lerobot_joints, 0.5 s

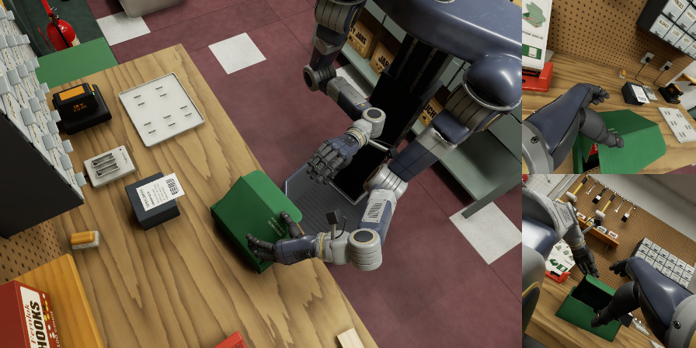R joints -14 -7 -58 107 -96 -68 79, 372 57 1042, 85 5 -53, 53 0 85, 96, tips 15 -12 123, 21 106 124, 4 106 125, -13 107 122, -27 101 104. L joints -9 35 23 84 45 -86 15, 573 58 1051, -12 -86 -50, -99 10 7, 87, tips 12 2 125, 21 -99 125, 3 -100 125, -13 -100 121, -28 -99 105. Torso joints 641. Base. Camera 826 245 1899, -35 -32 -88, -73 68 5
{"right_j1.pos": -14.3, "right_j2.pos": -6.7, "right_j3.pos": -58.2, "right_j4.pos": 107.4, "right_j5.pos": -95.8, "right_j6.pos": -68.2, "right_j7.pos": 78.9, "right_grip.pos": 100, "right_thumb_x.pos": 15.3, "right_thumb_y.pos": -11.9, "right_thumb_z.pos": 123.1, "right_index_x.pos": 20.9, "right_index_y.pos": 106.1, "right_index_z.pos": 124.1, "right_middle_x.pos": 3.8, "right_middle_y.pos": 106.4, "right_middle_z.pos": 125.2, "right_ring_x.pos": -12.6, "right_ring_y.pos": 106.8, "right_ring_z.pos": 121.8, "right_little_x.pos": -27.3, "right_little_y.pos": 101.5, "right_little_z.pos": 103.8, "left_j1.pos": -9.4, "left_j2.pos": 34.7, "left_j3.pos": 23.0, "left_j4.pos": 83.6, "left_j5.pos": 44.7, "left_j6.pos": -86.3, "left_j7.pos": 14.5, "left_grip.pos": 90, "left_thumb_x.pos": 12.2, "left_thumb_y.pos": 2.2, "left_thumb_z.pos": 125.2, "left_index_x.pos": 21.1, "left_index_y.pos": -99.2, "left_index_z.pos": 125.1, "left_middle_x.pos": 3.5, "left_middle_y.pos": -99.6, "left_middle_z.pos": 125.1, "left_ring_x.pos": -12.5, "left_ring_y.pos": -100.0, "left_ring_z.pos": 121.3, "left_little_x.pos": -27.9, "left_little_y.pos": -98.9, "left_little_z.pos": 105.2, "t1.pos": 640.9, "forward.pos": 0.0, "left.pos": 0.0, "turn_left.pos": 0.0}

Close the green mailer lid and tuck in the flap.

{"right_j1.pos": -13.0, "right_j2.pos": -3.3, "right_j3.pos": -56.9, "right_j4.pos": 106.1, "right_j5.pos": -92.2, "right_j6.pos": -65.8, "right_j7.pos": 76.7, "right_grip.pos": 100, "right_thumb_x.pos": 15.4, "right_thumb_y.pos": -12.0, "right_thumb_z.pos": 123.1, "right_index_x.pos": 20.8, "right_index_y.pos": 105.7, "right_index_z.pos": 124.0, "right_middle_x.pos": 3.8, "right_middle_y.pos": 106.5, "right_middle_z.pos": 125.5, "right_ring_x.pos": -12.5, "right_ring_y.pos": 106.4, "right_ring_z.pos": 121.7, "right_little_x.pos": -27.6, "right_little_y.pos": 103.5, "right_little_z.pos": 102.7, "left_j1.pos": -8.0, "left_j2.pos": 42.4, "left_j3.pos": 21.0, "left_j4.pos": 71.2, "left_j5.pos": 34.1, "left_j6.pos": -85.1, "left_j7.pos": 25.5, "left_grip.pos": 94, "left_thumb_x.pos": 14.5, "left_thumb_y.pos": 5.2, "left_thumb_z.pos": 124.3, "left_index_x.pos": 21.4, "left_index_y.pos": -98.9, "left_index_z.pos": 124.9, "left_middle_x.pos": 3.5, "left_middle_y.pos": -99.7, "left_middle_z.pos": 125.1, "left_ring_x.pos": -12.6, "left_ring_y.pos": -99.8, "left_ring_z.pos": 121.3, "left_little_x.pos": -28.1, "left_little_y.pos": -99.7, "left_little_z.pos": 104.9, "t1.pos": 640.9, "forward.pos": 0.0, "left.pos": -0.1, "turn_left.pos": 0.0}
